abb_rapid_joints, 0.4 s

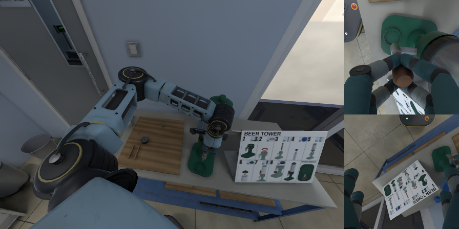R joints -13 147 51 88 -32 107 132, 364 -192 613, 0 0 -100, 0 100 0, 112, tips 19 -66 131, 19 66 131, -19 66 131, -19 -66 131. L joints 99 40 -105 115 -97 80 104, 441 123 242, 15 6 -99, 87 46 16, 0, tips 19 4 130, 19 -6 130, -19 -6 130, -19 3 130. Torso joints 781. Base. Head 41 42. Camera 116 55 707, 55 49 -68, 66 -75 0
T_ROB_R: MoveAbsJ [-12.6,146.7,50.9,88.4,-32.1,107.4,131.6], vmax, fine, tool0;
T_ROB_R: g_MoveTo 111.7;
T_ROB_R: Set_thumb [18.6,-65.8,131.2];
T_ROB_R: Set_index [18.6,65.7,131.2];
T_ROB_R: Set_middle [-18.6,65.7,131.2];
T_ROB_R: Set_ring [-18.6,-65.7,131.2];
T_ROB_L: MoveAbsJ [99.4,39.5,-105.2,114.9,-96.5,79.7,103.5], vmax, fine, tool0;
T_ROB_L: g_MoveTo 0.0;
T_ROB_L: Set_thumb [19.3,3.7,129.5];
T_ROB_L: Set_index [18.6,-5.7,130.2];
T_ROB_L: Set_middle [-18.6,-6.2,130.4];
T_ROB_L: Set_ring [-18.6,3.4,129.7];
Set_torso [780.5];
Set_base [0.0,0.0,0.0];
Set_head [41.4,42.4];

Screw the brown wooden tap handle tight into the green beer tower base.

T_ROB_R: MoveAbsJ [-12.6,146.9,51.0,88.1,-32.0,107.6,131.6], vmax, fine, tool0;
T_ROB_L: MoveAbsJ [100.8,39.4,-106.6,115.2,-96.1,78.7,50.3], vmax, fine, tool0;
T_ROB_L: Set_thumb [18.8,-18.4,115.5];
T_ROB_L: Set_index [18.6,26.8,105.7];
T_ROB_L: Set_middle [-18.6,26.7,106.1];
T_ROB_L: Set_ring [-18.6,-27.7,105.4];
Set_torso [779.6];
Set_base [-0.1,0.2,0.0];
Set_head [41.3,42.4];
